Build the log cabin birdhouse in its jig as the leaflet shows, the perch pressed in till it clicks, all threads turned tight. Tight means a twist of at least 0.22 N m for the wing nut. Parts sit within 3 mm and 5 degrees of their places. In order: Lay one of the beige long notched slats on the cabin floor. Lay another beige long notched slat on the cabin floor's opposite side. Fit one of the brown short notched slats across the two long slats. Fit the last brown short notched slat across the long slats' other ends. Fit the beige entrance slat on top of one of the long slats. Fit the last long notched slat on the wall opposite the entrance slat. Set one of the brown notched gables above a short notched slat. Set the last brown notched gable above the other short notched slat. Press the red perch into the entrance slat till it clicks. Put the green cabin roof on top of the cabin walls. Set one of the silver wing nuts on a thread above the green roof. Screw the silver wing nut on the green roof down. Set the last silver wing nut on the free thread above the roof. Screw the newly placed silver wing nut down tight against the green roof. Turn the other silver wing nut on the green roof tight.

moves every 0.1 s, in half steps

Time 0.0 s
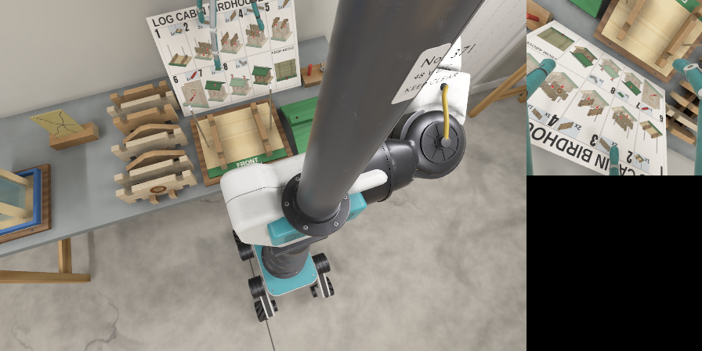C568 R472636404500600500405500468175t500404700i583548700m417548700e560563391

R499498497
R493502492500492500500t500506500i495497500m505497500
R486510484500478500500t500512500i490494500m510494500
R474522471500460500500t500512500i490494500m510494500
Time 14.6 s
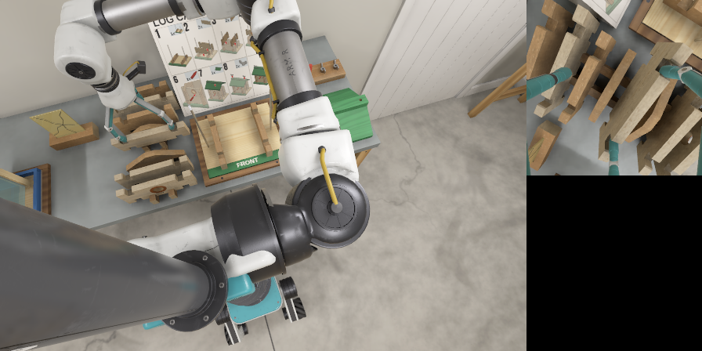C568 R410668361497599514529514405138t500427699i567538699m433537699e498581368

R497472501i488497501m512497501
hold
Ri487497501m513497501
Ri487497501
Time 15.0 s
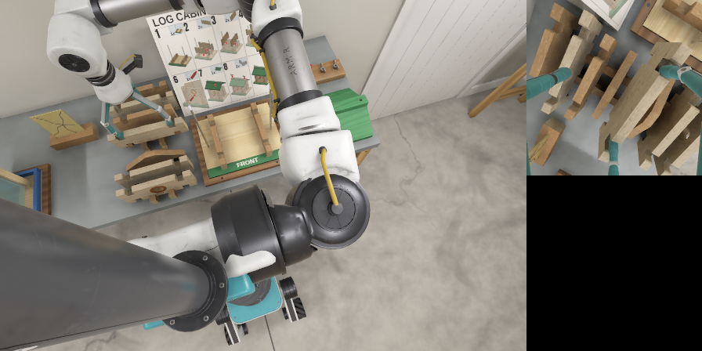C568 R409665361497599514529514405138t500427699i567538699m434537699e498579367

Ri486497501m514497501
R501494494
R507480481i485497502m515498502
R517462464498500499500
R536448435496500498500i484496502m516498502
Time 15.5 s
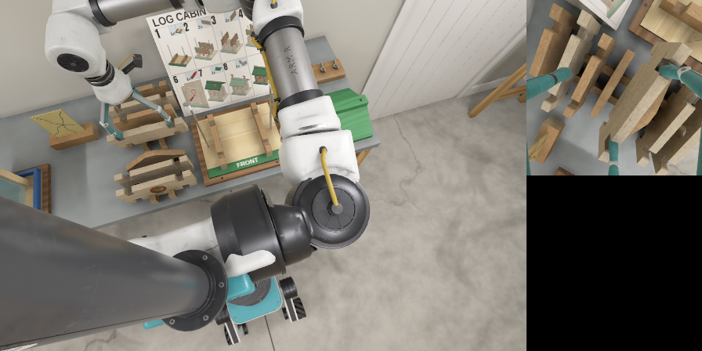C568 R410663359497599514528514405138t500427699i566537699m434537699e499578367

R557444415494498499500
R582456407490498497500i483496502m517497502e560468502
R606472417488500496500i483497501
R625486445487500495500i482497501m518497502
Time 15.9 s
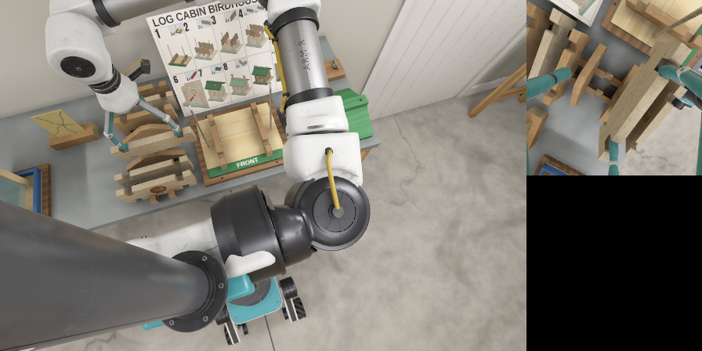C568 R422656346497599510529510405137t500427699i566537699m433537699e507572367

R637494478487500495500
R642498512488498494500i482497501m519497501
R641500536486498493500m520497501
R637504548486498493500i481497501
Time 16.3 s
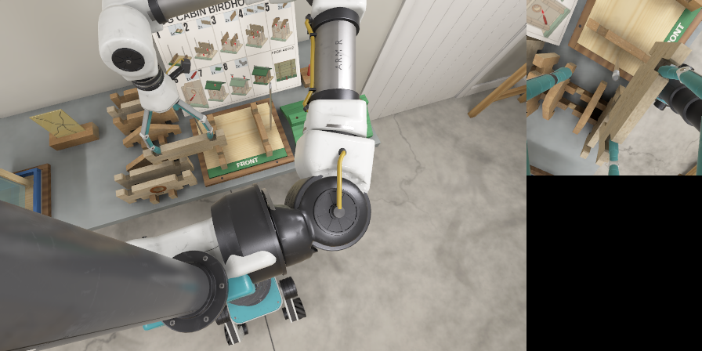C568 R445655345499600503530503405137t500427699i566537699m434537699e530575368

R634510555488498494500m521496501
R630524549488500494500i480497501e643538470
R623538541489500495500m521497501
R602546525491500495500i479497501m522497501
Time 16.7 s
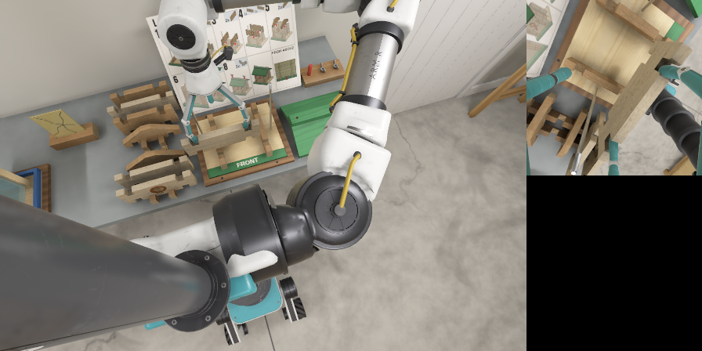C568 R464658352501600496530496405137t500427699i566537699m434537699e554581364

R575544512493500496500i478496502
R542532501
Ri477496502m523497502
R504504497
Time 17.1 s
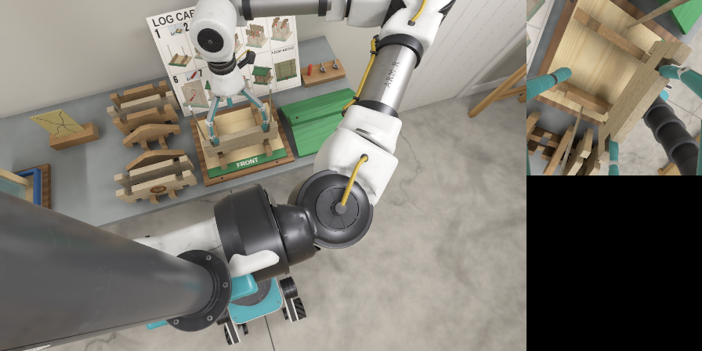C568 R477665354503600492531492405137t500427699i567537699m434537699e563586361

Ri476496501
Rm524497501
Ri475496501
hold
R498500499i474496501m525496501
R497512501496500498500
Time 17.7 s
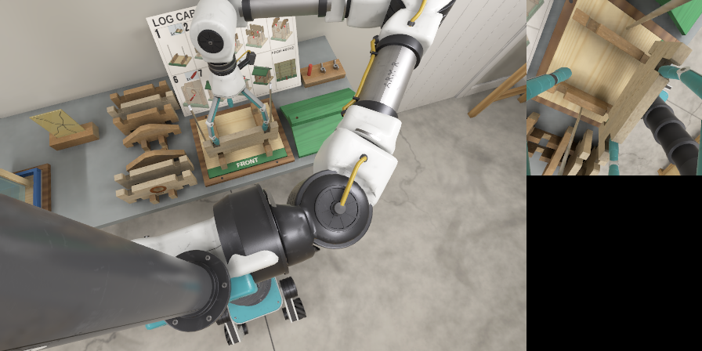C568 R477665355503600493530492405137t500427699i566537699m434537699e563586361

R496528503493500496500m526496501
R496546503i473496501
R497556501m527496501
R499554497498500499500
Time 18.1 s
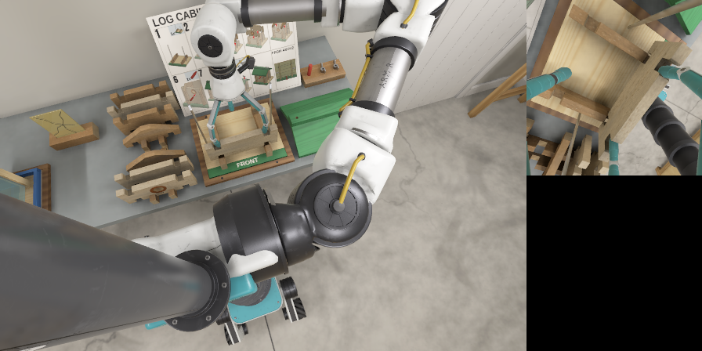C568 R477672355505599489530488405137t500427699i566537699m434537699e561589362

R499546497i472496501m528496501
R499530497
Ri471496502m529496501
hold
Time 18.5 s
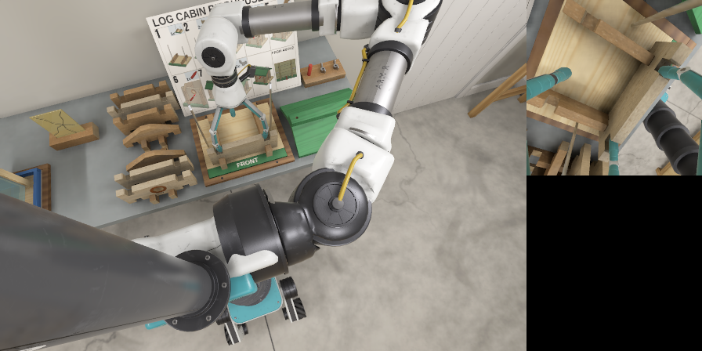C568 R477678355505599489530488405137t500427699i566537699m434537699e561592363

hold
Rt500496500i473497502m527497502
Rt500491500i478500503m522500503
Rt500489500i482503504m518503504
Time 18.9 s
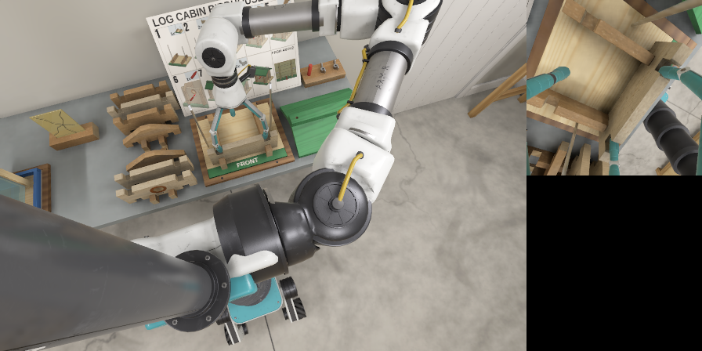C568 R477678355505599489530488405139t500424700i566538699m434538699e561592363

Rt500492500i484503504m516503504
Ri485502504m515502504
Ri486501503m513502503
Ri488501502m512501502
Ri489501501m510501501
Ri491500501m509501501
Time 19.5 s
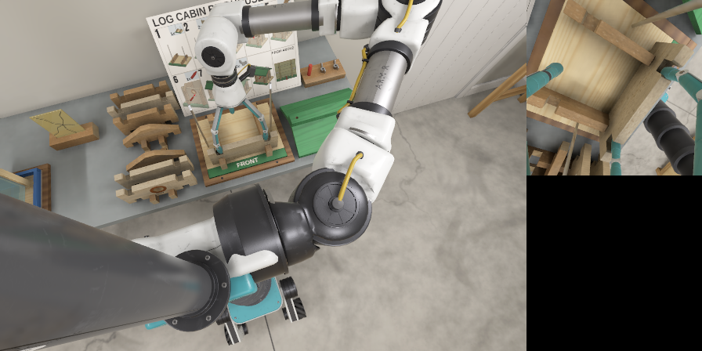C568 R477678355505599489530488405150t500414700i567543702m433542702e561592363

Ri493500500m508501500
Ri494500500m506501500
Ri495501500m505501500
Ri497500500m503501500
Rt500498500i500502500m500502500
Ri502502500m499502500
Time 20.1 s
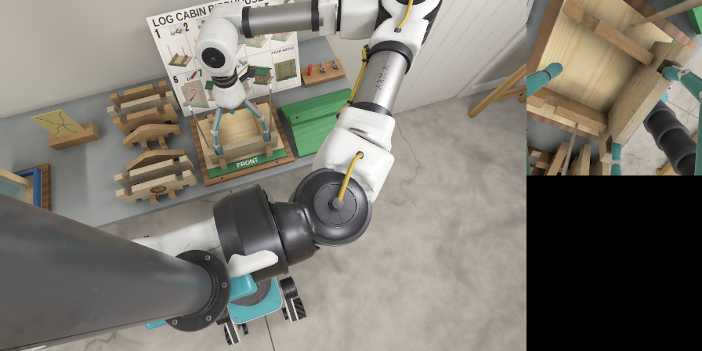C568 R477678355505599489530488405153t500413699i568543701m432543701e561592363

Ri503502499m497502499
Ri504501499m496501499
Ri506499499m494500499
Ri505499499m495499499
Ri504499499m496499499
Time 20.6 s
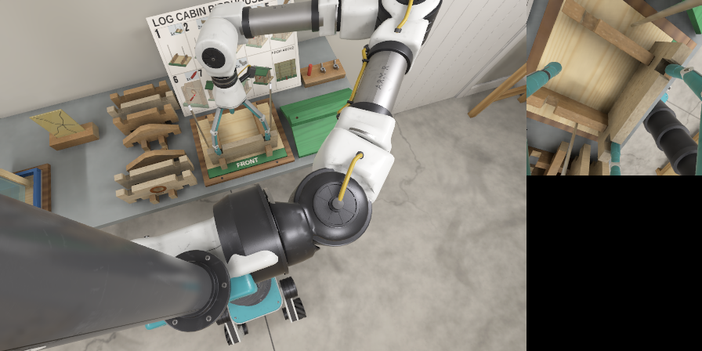C568 R477678355505599489530488405159t500412699i573544700m427544700e561592363

hold
Ri504500499m496499499
Ri505500499m495499499
R499496497i506500499
R499480497m494500499
R499464497i507500499m493500499
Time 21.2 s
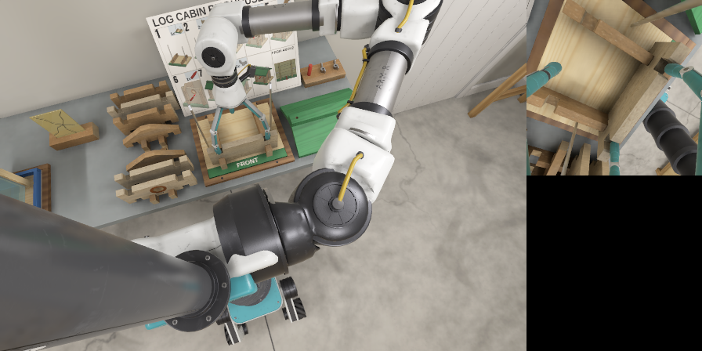C568 R477677355505599489530488405159t500412699i573543700m427543700e561592363

R497450496i507501498e508474493
R497448496i506501498
R496462498i501501499m499501499
Ri497500501m503500500
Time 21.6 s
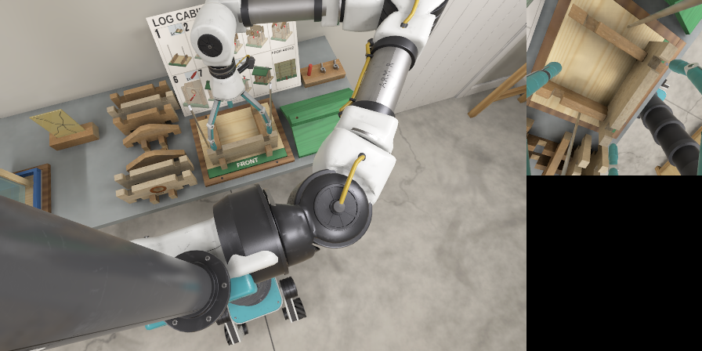C568 R477670355505599489530488405167t500412699i580544698m421544699e561588362

hold
R499496497
Ri499500500
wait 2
R496498473t500503500i497499500m504498500
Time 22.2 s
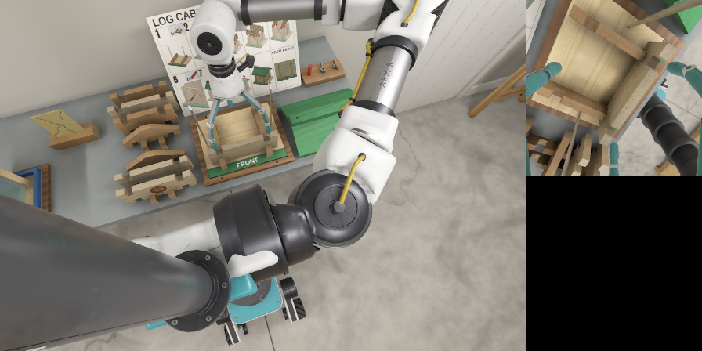C568 R477669355505599489530488405163t500412699i576544699m424544699e561588362

R493498444502500501500t500508500i493496500m509496500
R483496406t500512500i489494500m512494500
R470496379504502502500t500512500i490494500m511494500
R452496365504502502500t500512500i490494500m511493500
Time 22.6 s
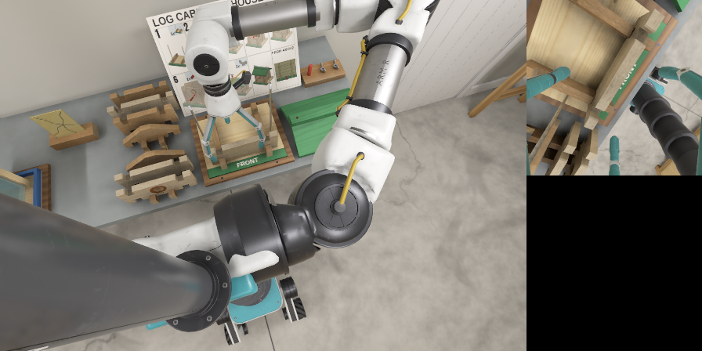C568 R475669343504599490530489405138t500425700i565538699m436537699e558587363

R435496368505502503500t500512500i489494500m511493500e399476531
R412496383505500503500t500512500i489494500m511493500e362472532
R392496404505500503500t500512500i489494500m511494500e342470527
R370496433505500503500t500512500i489494500m511494500
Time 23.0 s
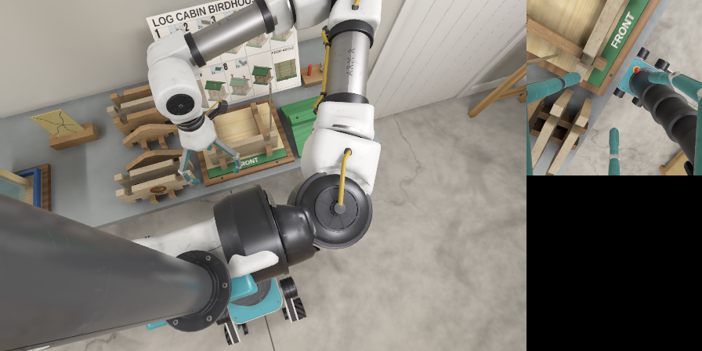C568 R459669323503600494530494405103t500442700i551530699m451528699e536582369

R360496462505502503500t500512500i490494500m511494500
R353496488505502503500t500512500i490494500m511494500
R353496505504502505500t500512500i490494500m511494500
R353498519504500505500t500512500i490494500m510494500
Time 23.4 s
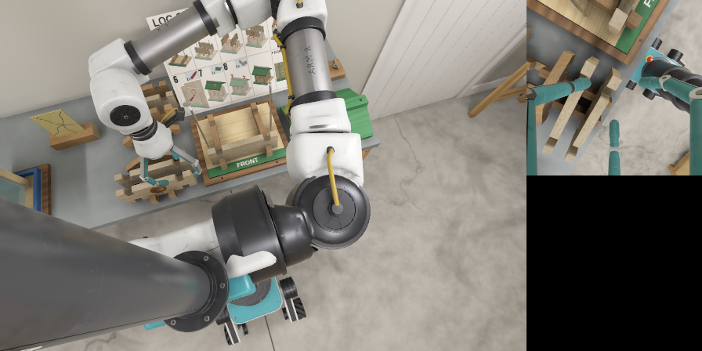C568 R435669321502600497529497404072t500458700i538522699m464521699e510581370

R360500527506500505500t500512500i490494500m510494500
R383506526t500512500i490494500m510494500
R411510520t500505500i490494500m508495500
R447510511t500505500i496497500m504498500
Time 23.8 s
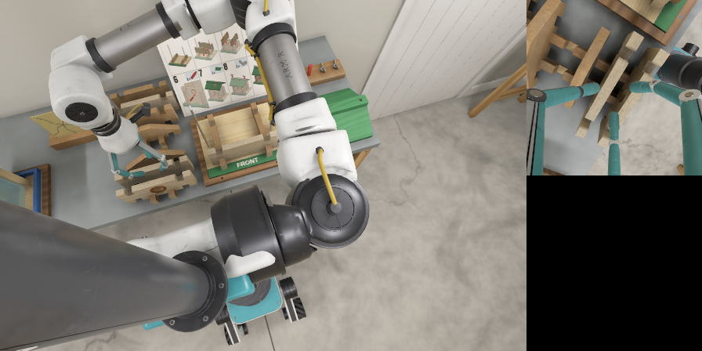C568 R417670326501600499529499404046t500470700i526515699m476514699e495582367

Rt500504500i496497500m502499500
Rt500506499i496497499m505497499
Rt500513497i484491496m516491496
R499498497502500501500t500502500i497499500m502499500
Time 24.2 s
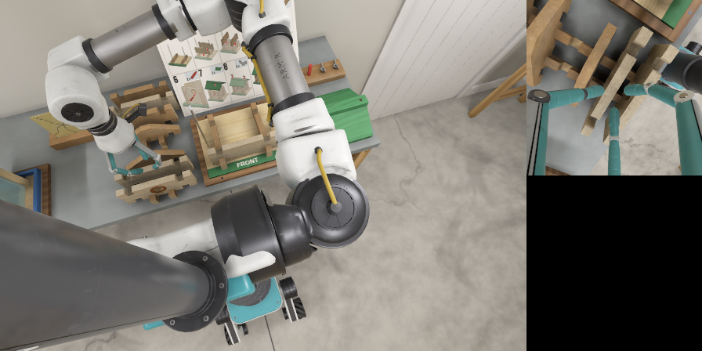C568 R415670326500600499529499404024t500480698i516509697m485508697e493583367

Rt500497501i503502501m495503501
R499508497
R498528495502500501500
R498546495t500499500
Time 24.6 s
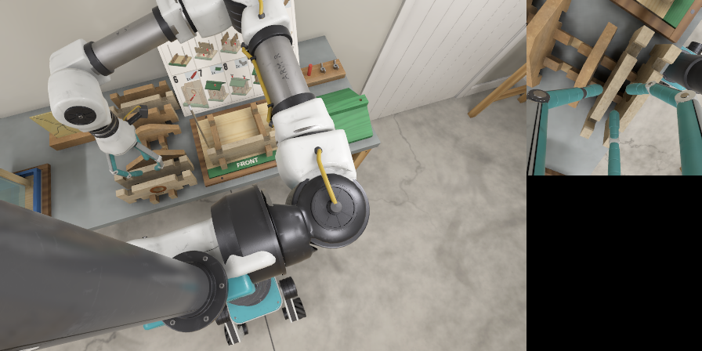C568 R415673326500600500529500404039t500474699i522513699m477513699e492583367

R497554496
R499546497
R499530497
hold
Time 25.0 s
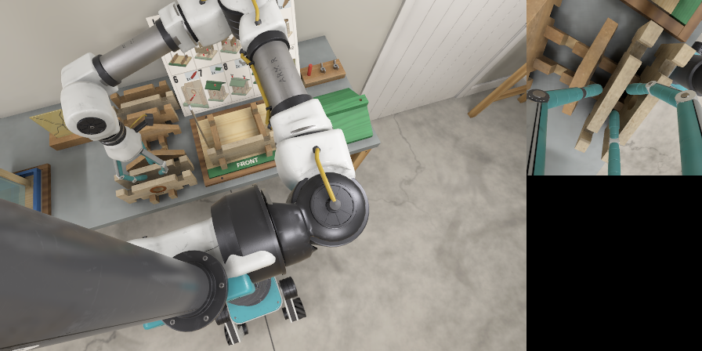C568 R415680326500600500529500404040t500474699i523513699m477513699e491588367

hold
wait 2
Rt500505500i496498500m504498500
Rt500511500i491495500m508495500
Rt500512500i490494500m509495500
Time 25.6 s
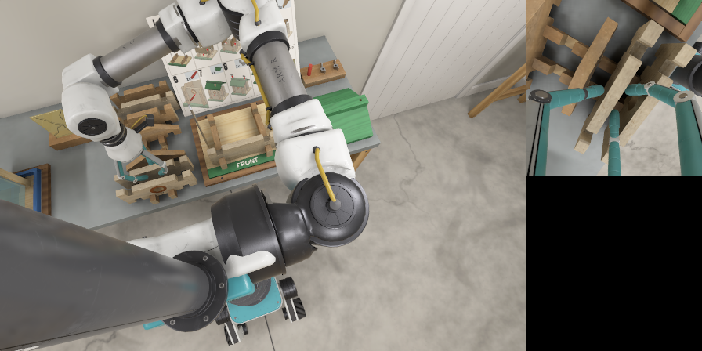C568 R415680326500600500529500404031t500479699i519511699m480511699e491588367

Rt500505500i492495500m509495500
Rt500505498i496496498m504497498
Rt500516494i485489493m514490494
Rt500527489i475483487m524484488
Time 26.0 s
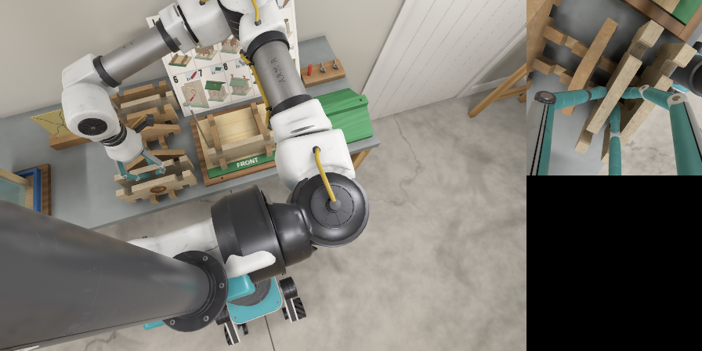C568 R415680326500600500529501404019t500482699i512509698m488509698e491588367

Rt500529488i474481486m525481487
R499482497t500531487i481479489m518480490
R500454500t500529488i483478489m515479490
R501414507t500529489i484477490m515478491
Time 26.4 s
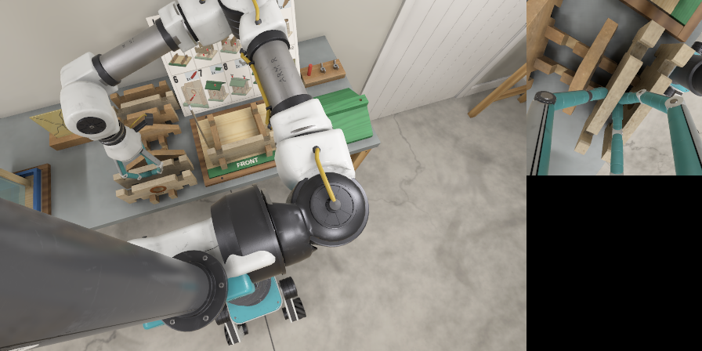C568 R415678326500600500529501404011t500484699i504508696m495508696e492587367

R502378521i485476490m514477491e530436495
R509374548e548434498
R516392578t500530488i487476490m513477490e559454503
R526430610e573480511
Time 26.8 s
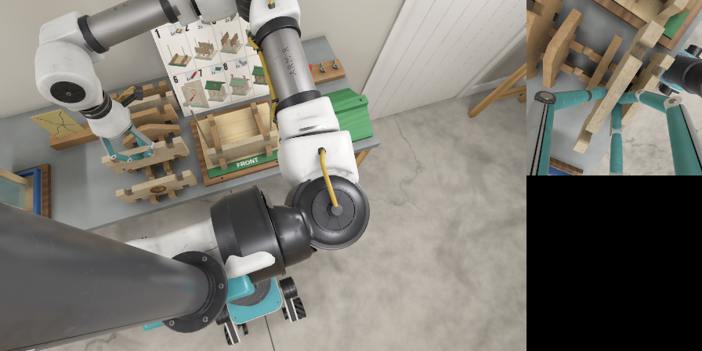C568 R416660333500600501529501404010t500483699i504507696m495507696e498577367

R536468635i488476490m511477491
R548496646
R561512648i490476491m510477492
R579516640
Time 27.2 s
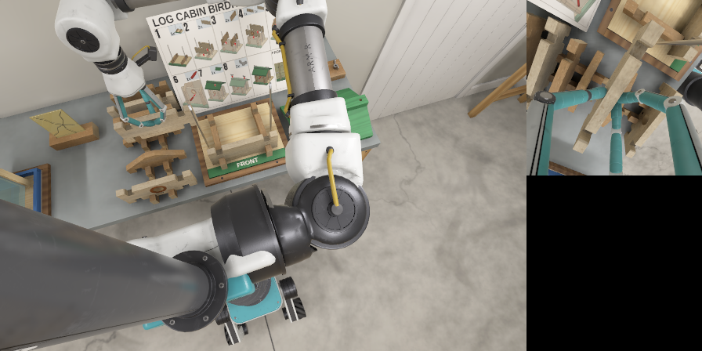C568 R424657356500600500529500404010t500482699i504507696m495507696e512579369

R598516625i491475491m509477491
R621518598i492475491m508477492
R641518566t500532487m507477492
R654518532t500531488i477483486m522484487e648514479
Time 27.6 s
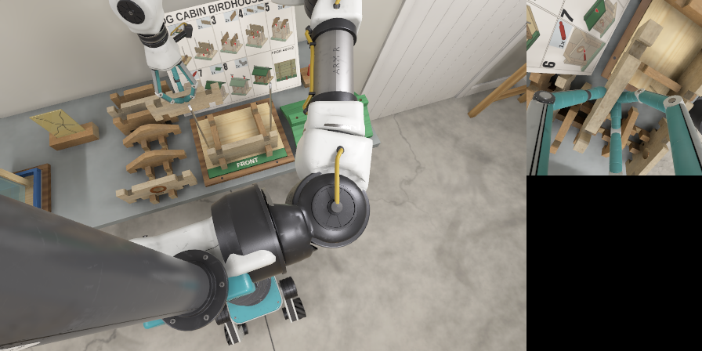C568 R442660374499600500529500404010t500481699i505506696m495506696e531583370

R660518504
R646518483
R617522474
R578518475
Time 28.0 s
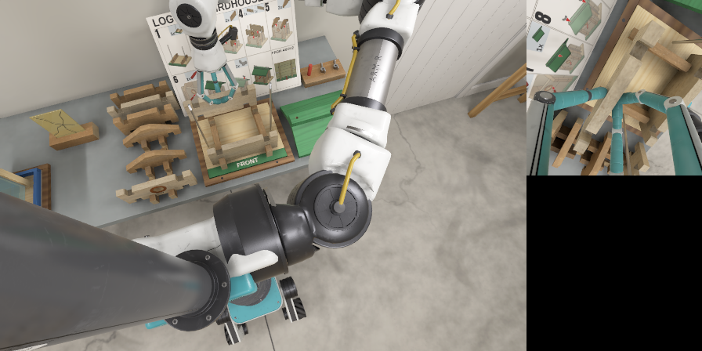C568 R466664374499600501529501404010t500483699i504508696m496508696e555585364

R540512483499500497500
Rt500529489i478480487m521481487
hold
hold
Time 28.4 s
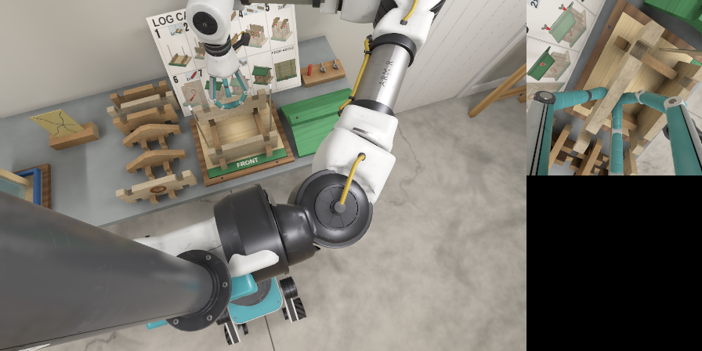C568 R472666372500600500529500404010t500483699i504507696m496507696e560587363

hold
R499514497503498499500
R499532497
R499548497503498499500
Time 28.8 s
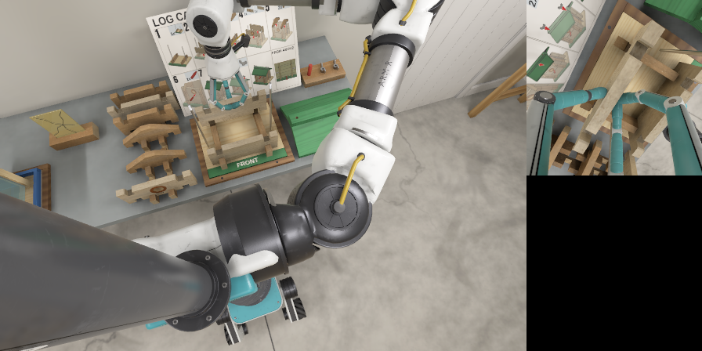C568 R472668372500600501529501404010t500483699i504507696m496507696e559587363

R499552497
R499550497
R497542496502500501500
R499528497
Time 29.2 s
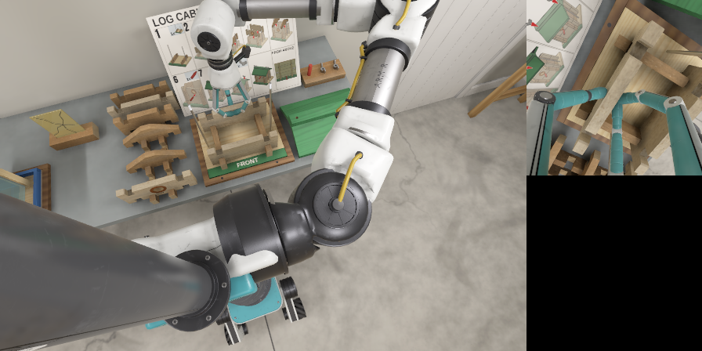C568 R472676372500600502530501405010t500483699i504507696m496507696e559591364

hold
hold
Ri479479486m520480487
hold
R499498497
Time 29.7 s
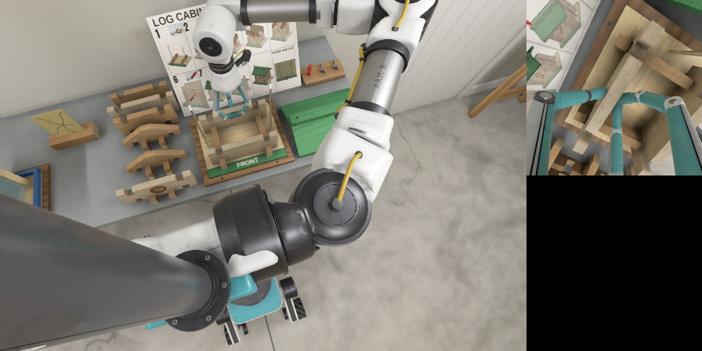C568 R472678372500600502530502405013t500481699i504508697m495508697e559592364

Rt500515495i489489494m511490494
Rt500501500i500500501m500500501
R499496497t500499500i501501500m499501500
Rt500499500i501501500m499501500
R497484496t500498499i502500499m499500499e503490499
R495460497t500498500i502500500m498500500e505478496
R486442497t500491500i513505501m487504501
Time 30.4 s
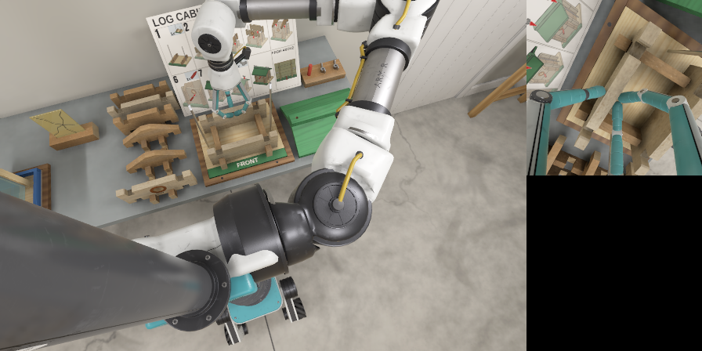C568 R472676372500600502530502405017t500479699i506509697m493509696e559591363

R470440498i515505502m486504502
R440454498t500496500i513503502m488504502
R406470499t500501501m494501502
R377486498498500499500t500502500
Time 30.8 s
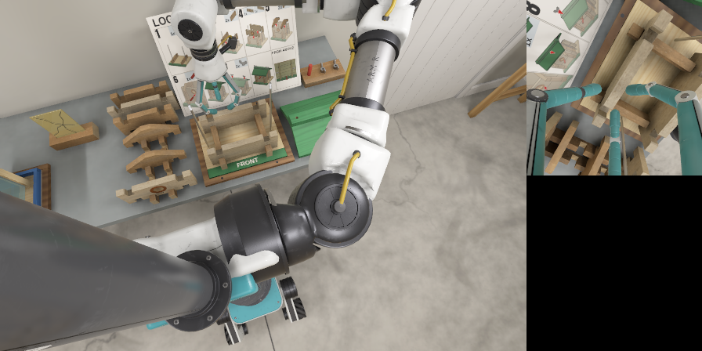C568 R461668373500600502530502405039t500473700i521513699m478513699e552587366

R360494498t500501500i501500501
R351498497e363496526
R349500496
R349500496
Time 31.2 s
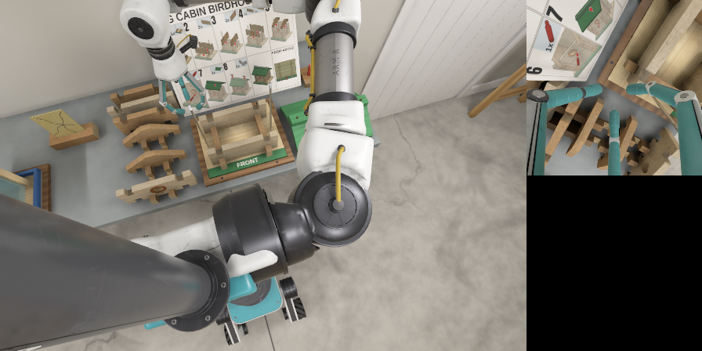C568 R438668373501600501530501405040t500473699i522513700m478513700e528586371

R349502496499498502500
R350502499
R351500497
R367504497
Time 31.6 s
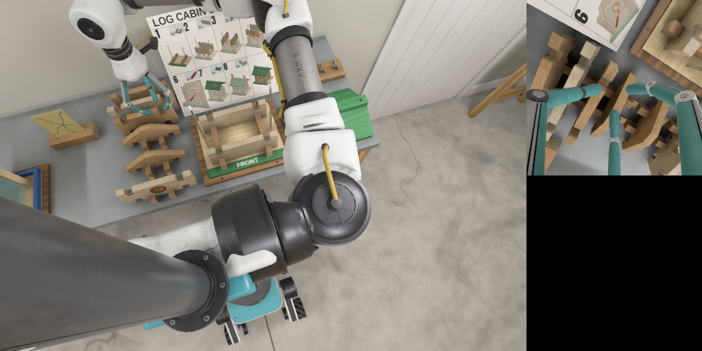C568 R413668373501600500531499405040t500473699i522513700m478513700e504588370

R394512497
R429514497
R461508498
hold
